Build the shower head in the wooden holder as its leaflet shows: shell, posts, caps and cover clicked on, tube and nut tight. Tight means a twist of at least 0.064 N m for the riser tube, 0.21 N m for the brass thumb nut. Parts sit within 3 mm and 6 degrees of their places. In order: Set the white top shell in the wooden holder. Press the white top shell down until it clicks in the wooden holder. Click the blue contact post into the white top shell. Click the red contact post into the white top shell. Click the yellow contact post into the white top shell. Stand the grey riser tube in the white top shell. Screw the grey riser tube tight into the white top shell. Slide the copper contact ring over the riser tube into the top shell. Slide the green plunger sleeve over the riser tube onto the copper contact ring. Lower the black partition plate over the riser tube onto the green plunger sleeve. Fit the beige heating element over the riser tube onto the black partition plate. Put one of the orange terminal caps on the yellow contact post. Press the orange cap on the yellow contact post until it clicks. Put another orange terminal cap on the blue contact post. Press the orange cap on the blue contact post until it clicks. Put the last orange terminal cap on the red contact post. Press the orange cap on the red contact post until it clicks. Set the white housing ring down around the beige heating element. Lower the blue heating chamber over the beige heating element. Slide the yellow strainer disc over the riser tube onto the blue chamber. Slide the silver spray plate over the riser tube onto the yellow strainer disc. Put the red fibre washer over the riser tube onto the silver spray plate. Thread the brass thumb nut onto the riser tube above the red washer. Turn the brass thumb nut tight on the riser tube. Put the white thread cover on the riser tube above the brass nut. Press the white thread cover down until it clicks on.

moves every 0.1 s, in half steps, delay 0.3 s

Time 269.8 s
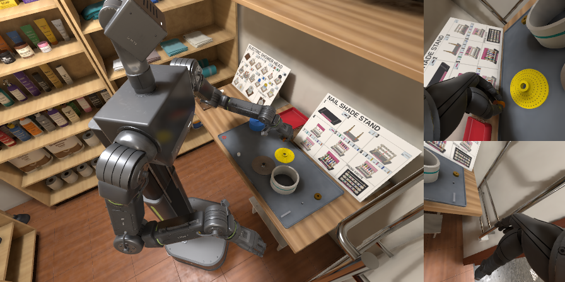C549 R507696306500600500596500472081t513490603i518589604m503590605r489590602l476588586e412671307 L567710434510597524407501537006t513472604i520455605m505452606r492465549l482466545e476661469

L404480643504440501500
L402482642504440503500
L400482642504440503500
L398484642504440503500
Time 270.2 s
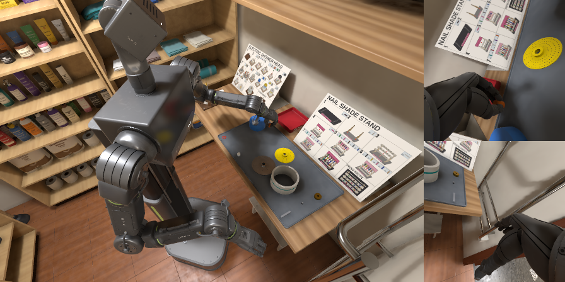C549 R507696306500600500596500472081t513490603i518589604m503590605r489590602l476588586e412671307 L553705458502597526400501504006t513472605i520456604m505452605r492464548l482465544e459657476

L397486639504440501500
L395488639502440500500
L393490639502440500500
L391492636502440502500
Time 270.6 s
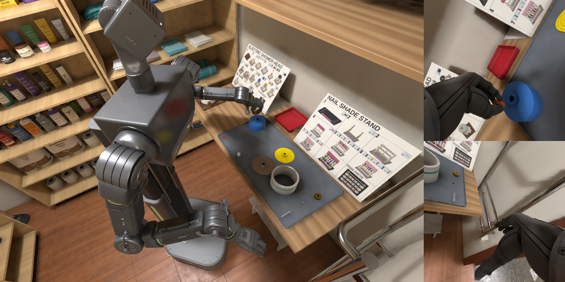C549 R507696306500600500596500472081t513490603i518589604m503590605r489590602l476588586e412671307 L536703482492597525404500471006t513472605i520456604m505452605r492464548l482465544e443653477

L391492634504440503500e457486489
L389494634504440503500e467486493
L388496632504440503500e474488496
L384500631502440502500e482490497
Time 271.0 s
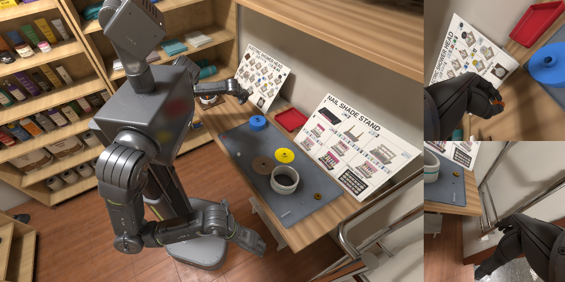C549 R507696306500600500596500472081t513490603i518589604m503590605r489590602l476588586e412671307 L519701505485597521419500441006t513472605i520456604m505452605r492464548l482465544e432651474

L384502629502440500500e491492503
L385506623502442500500
L388510616502444500500
L401516600502452502500
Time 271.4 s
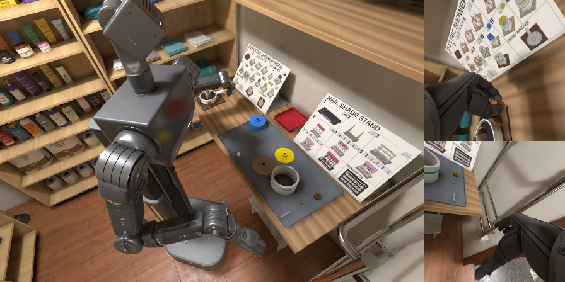C549 R507696306500600500596500472081t513490603i518589604m503590605r489590602l476588586e412671307 L501700527477596515444500417006t513472605i520456604m505452605r492464548l482465544e427649474

L420522580502460502500
L444524556502472502500
L467526531
L482520513502492500500
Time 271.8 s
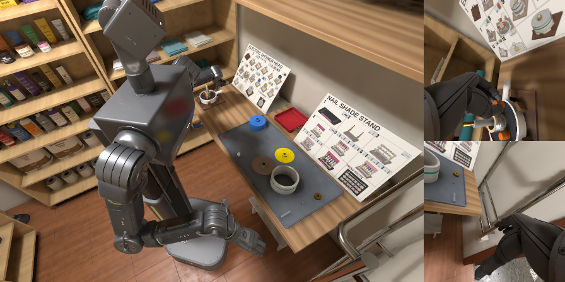C549 R507696306500600500596500472081t513490603i518589604m503590605r489590602l476588586e412671307 L482702547474596507473500404006t513472605i520456604m505452605r492464548l482465544e428648475

hold
Lt498495499i500500501m500505498
Lr500500501l501501501
Lt498495498
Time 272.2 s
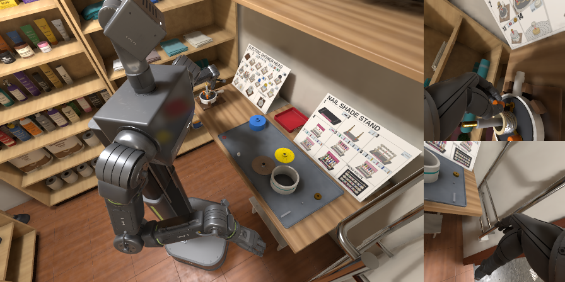C549 R507696306500600500596500472081t513490603i518589604m503590605r489590602l476588586e412671307 L475706554472596504484500401006t513472605i520456604m505452605r492464548l482465544e431648476

Lt500494498i499501499r500501501
hold
hold
hold
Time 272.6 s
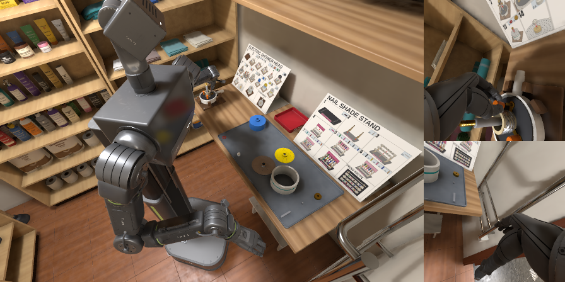C549 R507696306500600500596500472081t513490603i518589604m503590605r489590602l476588586e412671307 L475706554472596504485500401007t512473605i520456606m506452606r492464549l482466545e431649476

hold
L500498498
hold
L503498496
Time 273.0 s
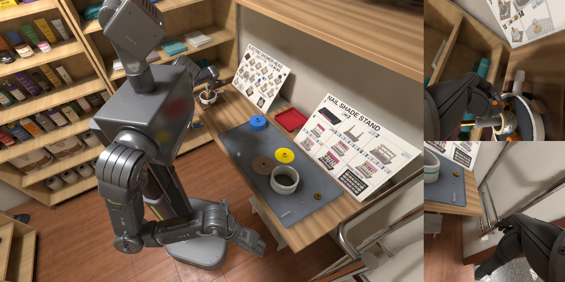C549 R507696306500600500596500472081t513490603i518589604m503590605r489590602l476588586e412671307 L475706554472596504485500401007t512473604i519455605m506452606r492465550l482466545e431649476

hold
hold
Li501500500
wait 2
L498500498499500494500
L498502500498500488500
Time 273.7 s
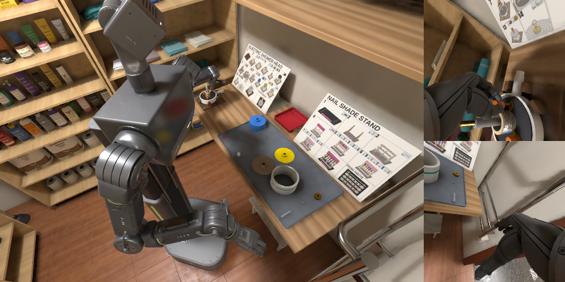C549 R507696306500600500596500472081t513490603i518589604m503590605r489590602l476588586e412671307 L475706554472596504485500401007t513473604i520455605m506452606r492465550l482466545e431649476

L500506500498500486500
L500510498
L500516498499500494500
L498518498
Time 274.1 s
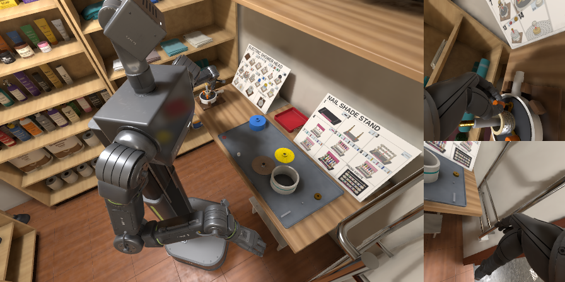C549 R507696306500600500596500472081t513490603i518589604m503590605r489590602l476588586e412671307 L475707554475597504485500401007t513473604i520455605m506452606r492465550l482466545e431649476

L498520498
L500518498
L500512498
L500506498
